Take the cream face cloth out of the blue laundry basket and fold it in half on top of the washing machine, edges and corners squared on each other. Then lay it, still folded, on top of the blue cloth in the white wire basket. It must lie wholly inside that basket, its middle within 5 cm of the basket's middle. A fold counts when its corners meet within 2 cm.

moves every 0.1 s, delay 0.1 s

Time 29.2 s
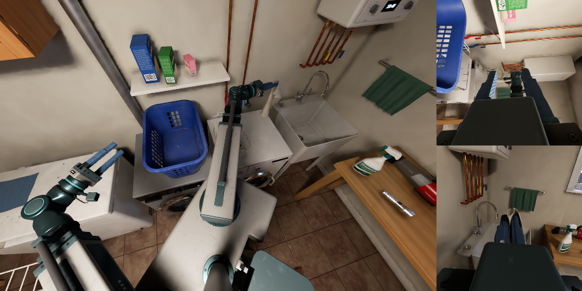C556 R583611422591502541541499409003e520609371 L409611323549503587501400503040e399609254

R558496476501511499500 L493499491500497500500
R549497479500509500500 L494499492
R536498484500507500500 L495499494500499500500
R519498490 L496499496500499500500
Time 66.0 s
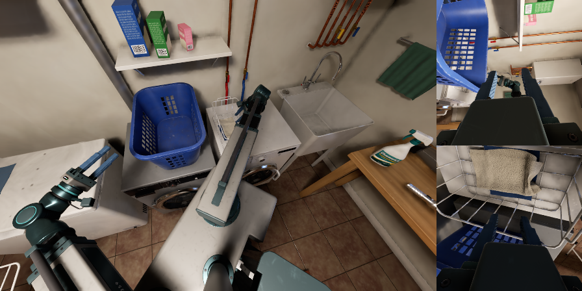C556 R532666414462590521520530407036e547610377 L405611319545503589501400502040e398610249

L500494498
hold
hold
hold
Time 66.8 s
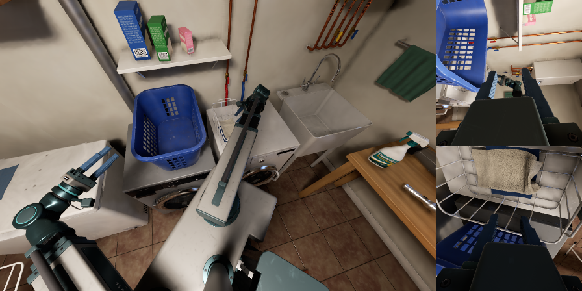C556 R532666414463590521520530407036e546609377 L406612319545503589501400503040e398609249

hold
hold
hold
hold
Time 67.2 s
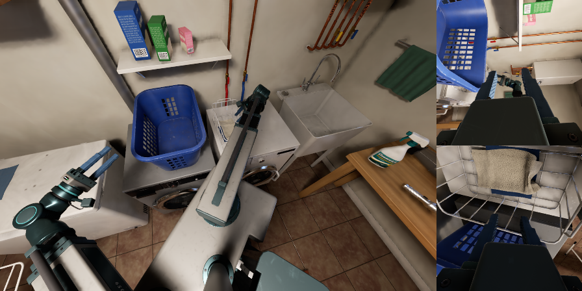C556 R532666414463590521520530407036e546609377 L406612319545503589501400503040e398609249

hold
hold
hold
hold
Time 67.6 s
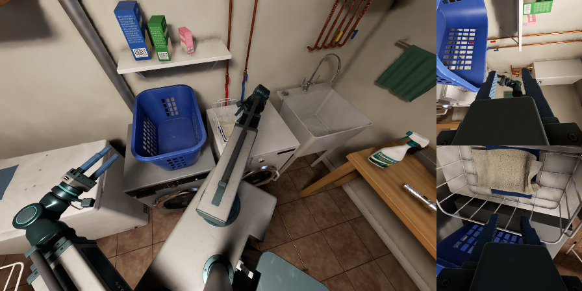C556 R532666414463590521520530407036e546609377 L406612319545503589501400503040e398609249

done
